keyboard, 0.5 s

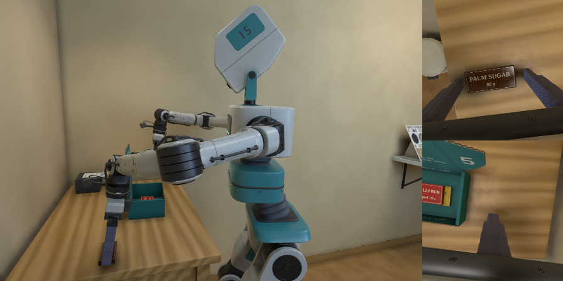R -286 327 1224, -17 98 -4, -24 0 97, 0. L -301 446 695, -16 99 -5, -31 0 95, 124. Base. Camera 468, 0 16 99, 100 -2 0

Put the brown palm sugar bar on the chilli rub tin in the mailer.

L> f4 x26
